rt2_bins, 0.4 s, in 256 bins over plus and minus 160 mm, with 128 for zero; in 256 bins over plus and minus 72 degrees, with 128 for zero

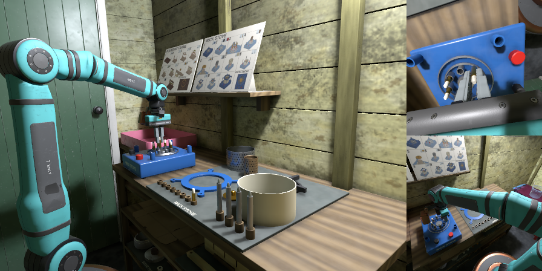R 553 235 150, 0 -1 -100, -100 1 0, 11. Camera 25 -885 391, 56 81 -18, 82 -58 -4

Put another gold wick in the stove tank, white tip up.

0 130 136 126 128 128 128 237
